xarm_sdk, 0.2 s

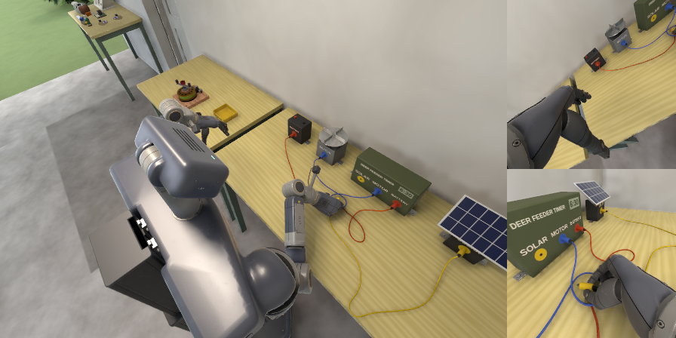R 538 -66 14, 61 10 -79, 17 -98 1, 1, tips 15 36 123, 16 60 125, 7 44 71, -10 40 63, -21 39 57. L 287 393 230, 0 0 -100, -100 0 0, 96, tips 15 12 123, 21 -106 124, 4 -106 125, -13 -107 122, -28 -104 102. Base. Camera 19 -343 925, 32 55 -77, 78 -61 -12
right.set_servo_cartesian([537.7, -65.8, 14.2, 179.6, -37.9, 10.2])
right.set_gripper_position(11)
right.move_thumb(15.3, 35.7, 123.5)
right.move_index(15.5, 60.2, 125.0)
right.move_middle(6.5, 43.6, 70.9)
right.move_ring(-9.9, 40.3, 62.8)
right.move_little(-20.8, 39.3, 56.6)
left.set_servo_cartesian([287.0, 393.2, 229.8, 179.9, -0.1, -90.0])
left.set_gripper_position(850)
left.move_thumb(15.0, 12.0, 123.1)
left.move_index(21.1, -105.7, 124.2)
left.move_middle(4.0, -106.2, 125.3)
left.move_ring(-12.5, -106.9, 121.5)
left.move_little(-28.1, -104.4, 102.2)
base.move(0.0, 0.0, 0.0)

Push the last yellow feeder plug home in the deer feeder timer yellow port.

right.set_servo_cartesian([539.3, -65.2, 23.2, 179.8, -37.7, 10.2])
right.set_gripper_position(0)
right.move_thumb(16.5, 50.0, 118.2)
right.move_index(18.3, 43.0, 118.6)
right.move_middle(6.5, 43.6, 68.5)
right.move_ring(-9.9, 40.3, 60.1)
right.move_little(-20.4, 39.3, 54.7)
left.set_servo_cartesian([286.9, 393.2, 229.8, 179.9, 0.0, -90.0])
base.move(0.1, 0.0, 0.0)
